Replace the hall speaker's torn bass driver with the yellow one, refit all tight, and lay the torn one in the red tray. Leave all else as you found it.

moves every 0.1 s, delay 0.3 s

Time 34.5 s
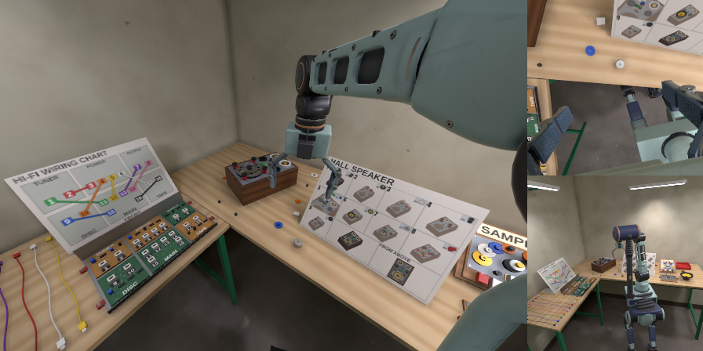C534 R530575345500600500596500472138e544502259 E517535

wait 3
R500501500e500495500
Re500492500
Re500490501
Re500489501
Re500487501
Re500486501
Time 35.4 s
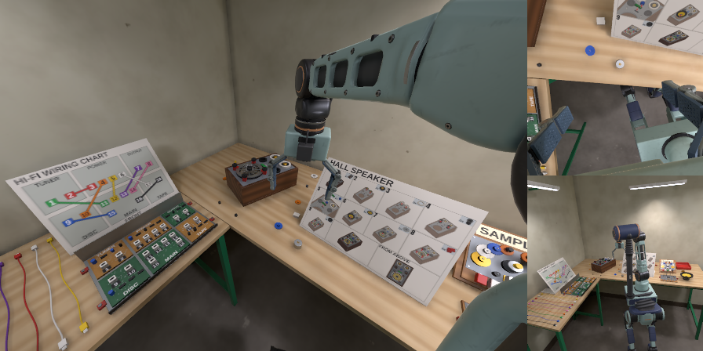C534 R530577345500600500596500472138e544502259 E517535

Re500484502
Re500483502
Re499482503
Re499481504
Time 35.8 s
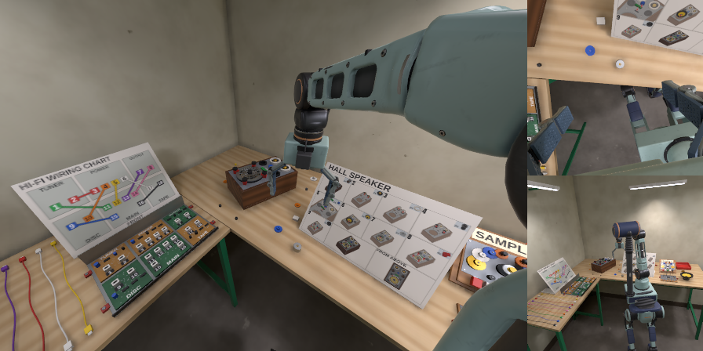C534 R530583345500600499596500472138e544502259 E517535

Re500480504
R500501500e500480505
Re500480506
Re499481506
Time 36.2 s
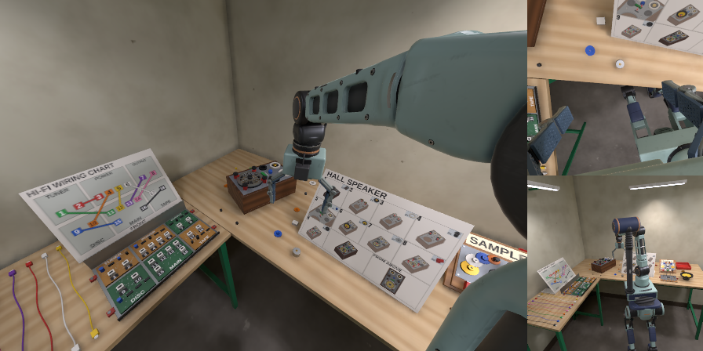C534 R530591345500600500596500472138e544502261 E517535

Re499481506
Re499481507
Re499481507
R500500501e499481508
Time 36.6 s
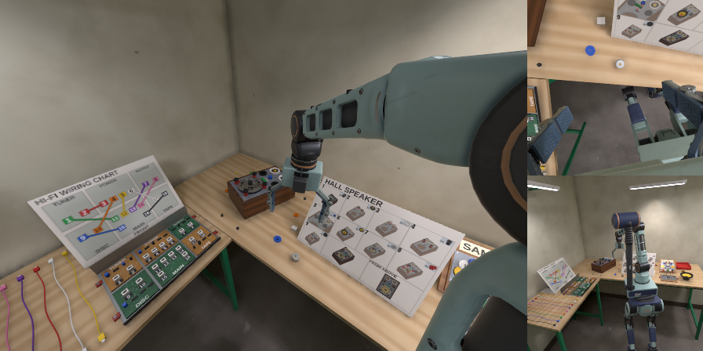C534 R530600345500600499596500472138e544503263 E517535

Re500481508
Re500481508
Re499482508
R500499500e499482508
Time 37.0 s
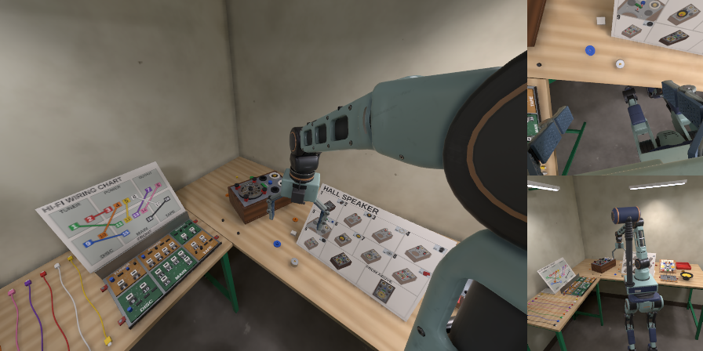C534 R529609345500600500596500472138e543503266 E517535

Re499485507
Re499489506
Re500491505
R500499500e500493504
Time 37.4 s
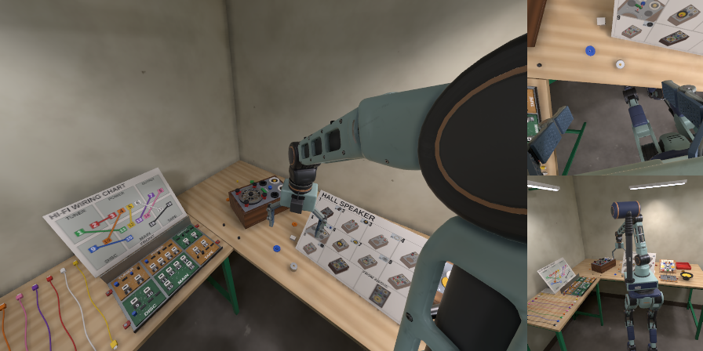C534 R530618345500600500596500472138e543504270 E517535

Re500494503
hold
hold
hold
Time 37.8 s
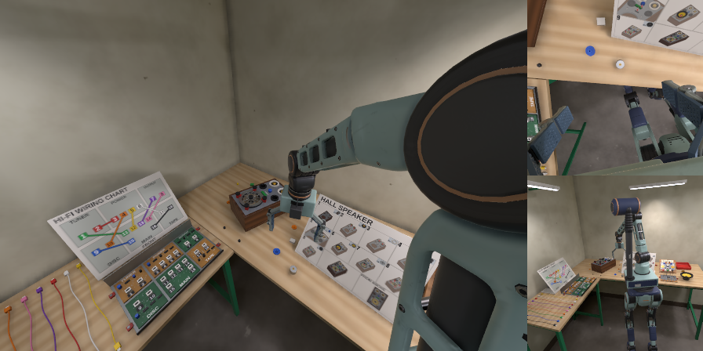C534 R530623345500600500596500472138e543505273 E517535

hold
hold
B502503497
B504508493
B507513489
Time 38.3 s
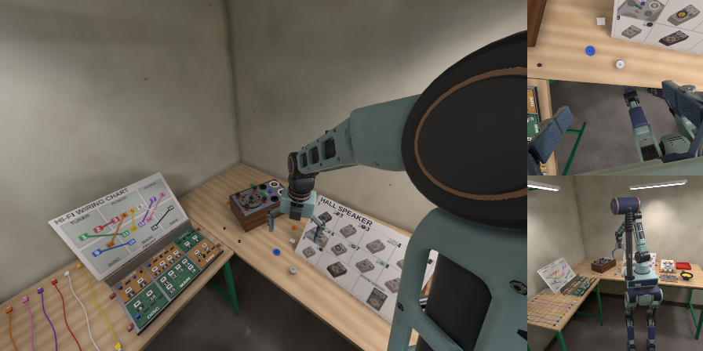C534 R530624345500600500596500472138e543505273 E517535

B509518485
B512522481
B514526477
B516529475
